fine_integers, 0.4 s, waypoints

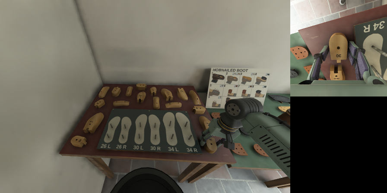R 474 -307 863, 0 0 -100, 25 97 0, 57. Base. Camera 240 3 1351, 76 3 -65, 4 -100 0
47366,-30688,86274,-3997,-31138,-62,5713,0,0,0

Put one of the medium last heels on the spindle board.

47345,-30691,86258,-3999,-31142,-57,1709,43,27,-4
